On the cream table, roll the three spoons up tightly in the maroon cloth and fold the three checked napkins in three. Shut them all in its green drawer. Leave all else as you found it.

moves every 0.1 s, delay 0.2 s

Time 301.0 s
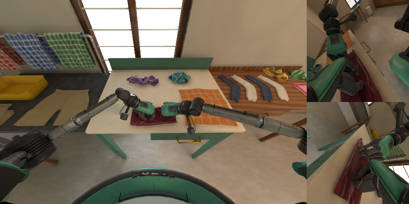C550 R517627333501589545400500504000t515538625i516555626m506543571r490540562l479539556e607560268 L488627325500600500400500500010t515471624i516435625m507457572r490459564l479460558e404579271 E500548

R503490487489500500500t500497500i499503500r500500502 L487490496
R503491487488500500500t500492500i499507500r500500502 L487491496
R504492487488500500500t500498500i500501500 L486492497
R503492488488500500500t500494500i500506500 L486493497499501501500
R502492489488500501500t500498500i500502500 L487495497
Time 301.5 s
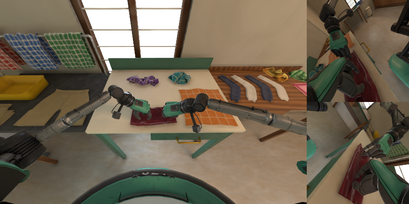C550 R519623326501596530400500504005t515532624i515561625m506544574r490540565l478539560e609556268 L482621323501600500400501500021t515479624i515428626m507457574r490459566l479461560e398576268 E500548

R502494491489500501500t500493500i500508500 L488496498
R502495493491500500500t500493500i499507500 L489497499
R501497495494500500500
hold
Ri500501500 L500500499
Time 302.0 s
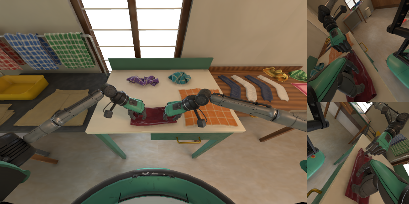C550 R520620320500599512400500504015t515526624i515568625m506544574r490540566l478539560e610554268 L476619322500600500400500501021t515479624i515428626m507457574r490459566l479461560e394573266 E500548

hold
R500501500 L500501500i500499499
R500504502499498500500 L502504500
R500507505498496500500t500499500i500501500 L504507500t500501500
R500510508497495500500 L506511499i500499500
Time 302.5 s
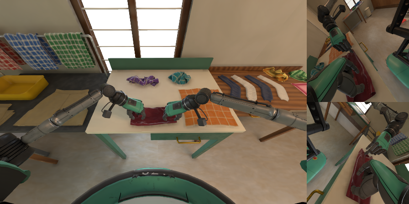C550 R520620319500600509400500503022t515521624i515572625m506544574r490540566l478539560e609554268 L475619322500600500400500501021t515479624i515428625m507457574r490459566l479461560e394573266 E500548

R501512509497494499500i500501500 L506513500i500499500
R501513509497494499500t500499500i500501500 L506514499501499500500
R501512509497494500500i500501500 L507513499t501501500i500499500
R501511508497495500500 L506512499
R501509506497495500500 L505509500
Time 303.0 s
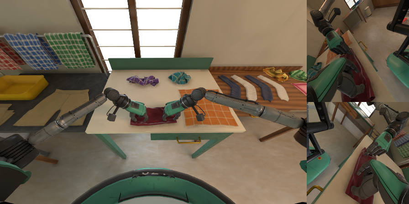C550 R521625323500600504400500495023t515520624i515573626m506544574r490540566l478539560e605557272 L478624322500600500400500501023t514479624i515427625m507457574r490459566l479461560e396575266 E500548

R500505504 L503505500t500501500
hold
Rt500499500
hold
hold
Rt500503500i500497500 Lt500498500i500501500
